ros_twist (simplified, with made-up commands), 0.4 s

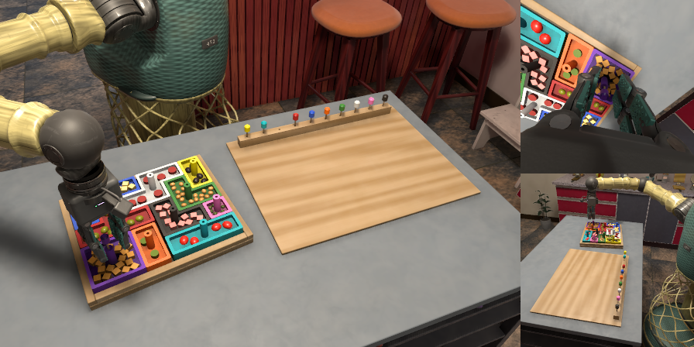R 600 -607 115, 2 -2 -100, -9 -100 1, 32. Base. Camera 1127 -778 748, -49 53 -69, 73 69 2

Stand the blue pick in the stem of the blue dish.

twist: {linear: {x: 0.001, y: 0.008, z: 0.079}, angular: {x: 0.01, y: 0.00, z: 0.00}}
gripper: {position: 0.032}
cmd_vel: {linear: {x: 0.000, y: 0.000}, angular: {z: 0.000}}
